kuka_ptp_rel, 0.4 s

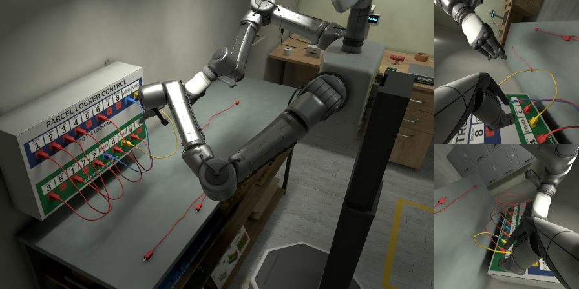R joints 102 28 -102 112 36 -44 49, 594 164 317, 50 -8 -86, 19 98 2, 11, tips 15 32 134, 17 70 135, 7 47 79, -11 43 71. L joints 30 58 -11 113 81 -66 -63, 673 325 320, 62 0 -78, -3 100 -2, 10, tips 16 -32 134, 16 -70 136, 7 -46 78, -11 -43 71. Torso joints 873. Base. Camera -99 1294 1028, 37 -75 -56, -89 -46 3

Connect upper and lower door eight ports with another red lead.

R: PTP_REL {A1 -4.84, A2 3.91, A3 -1.60, A4 9.95, A5 -5.24, A6 -12.82, A7 10.30}
R: GRIP(10.7)
R: SET_middle({middle_x 0.0, middle_y 0.0, middle_z 1.4})
L: PTP_REL {A1 -8.13, A2 4.14, A3 2.49, A4 13.47, A5 -5.82, A6 -2.07, A7 19.66}
L: GRIP(10.0)
L: SET_middle({middle_x 0.1, middle_y -0.6, middle_z 1.3})
